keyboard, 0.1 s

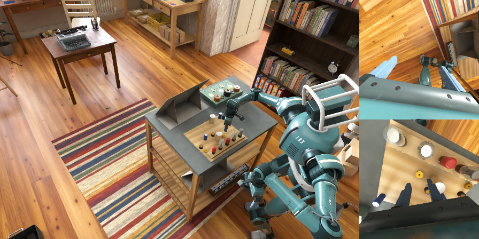R 387 1181 1129, 0 100 -1, -29 -1 -96, 40. L 410 1074 571, 0 100 0, 1 0 100, 110. Base. Camera 1282, 4 70 71, 100 -5 0

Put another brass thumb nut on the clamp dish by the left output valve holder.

R> f14
